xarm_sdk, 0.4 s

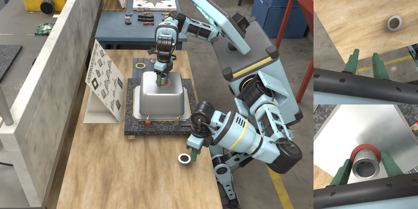R 475 -12 193, 0 -1 -100, -50 -87 0, 67. L 371 486 190, 0 0 -100, -53 -85 0, 31. Base. Camera 580 1259 1076, -5 -77 -63, -100 4 3
right.set_servo_cartesian([475.2, -12.0, 192.7, 179.8, -0.4, -29.9])
right.set_gripper_position(515)
left.set_servo_cartesian([371.1, 485.7, 190.2, -180.0, -0.2, -31.8])
left.set_gripper_position(239)
base.move(0.0, 0.0, 0.0)

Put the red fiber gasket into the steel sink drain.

right.set_servo_cartesian([475.2, -12.1, 193.2, 179.8, -0.4, -30.3])
right.set_gripper_position(616)
left.set_servo_cartesian([371.0, 485.6, 190.3, -180.0, -0.2, -31.8])
base.move(0.1, -0.1, 0.0)
